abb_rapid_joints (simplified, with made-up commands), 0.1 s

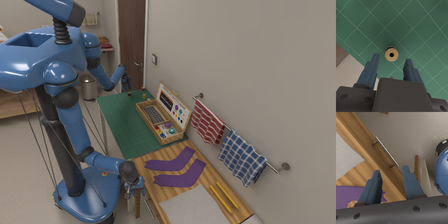R joints 33 3 112 8 -102 -120, 439 -410 92, 26 0 -97, -97 1 -26, 40. L joints 77 28 73 15 -104 -101, 251 699 77, 24 -12 -96, -46 -89 0, 49. Torso joints 706. Base. Camera 468 -1004 1108, 9 79 -60, 99 -4 10
T_ROB_R: MoveAbsJ [32.8,2.7,111.9,8.3,-101.7,-119.8], v10, fine, tool0;
T_ROB_R: g_MoveTo 40.2;
T_ROB_L: MoveAbsJ [77.0,28.3,72.7,15.3,-104.2,-101.1], v10, fine, tool0;
T_ROB_L: g_MoveTo 49.2;
Set_torso [706.2];
Set_base [0.0,0.0,0.0];

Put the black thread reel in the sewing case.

T_ROB_L: MoveAbsJ [76.9,28.2,72.6,15.3,-103.9,-101.0], v10, fine, tool0;
Set_base [-0.1,-0.2,0.0];
